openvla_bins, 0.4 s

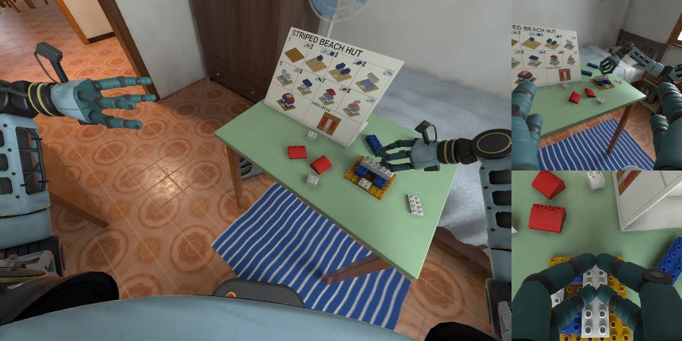R 397 -43 590, -51 1 86, 70 -58 42, 0, tips 19 -8 130, 19 7 129, -19 7 129, -19 -8 129. L -233 -141 383, 98 -6 20, 20 66 -73, 112, tips 19 66 131, 19 -66 131, -19 -66 131, -19 66 131. Base. Camera 1260, 0 -58 -81

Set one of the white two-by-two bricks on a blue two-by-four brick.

124 127 127 128 131 132 94 128 110 128 128 147 129 128 147 129 128 110 129 128 128 128 128 128 128 255 128 128 128 128 128 128 128 128 128 128 128 128 128 128 128
